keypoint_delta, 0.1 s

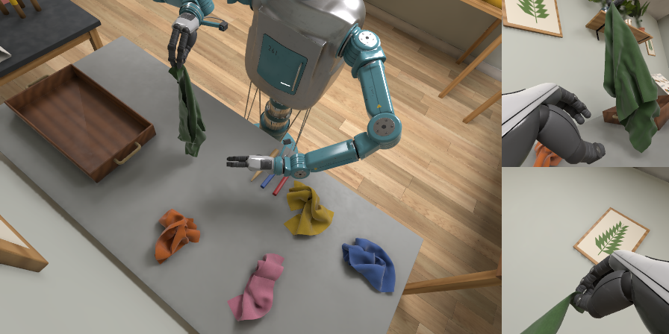R -128 519 579, -18 64 -74, -16 -77 -62, 0, tips 16 42 123, 21 56 124, 5 57 123. L 47 836 476, -72 61 34, 69 59 41, 45, tips 15 -17 125, 21 -77 125, 4 -77 125. Base. Camera 1792, 10 87 48, 99 -12 0

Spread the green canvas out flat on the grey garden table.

R491498502517504499519497493t501505498i500495498m500499500 L501501499497487519495491498t500500500i500500500m500500500 B500500500
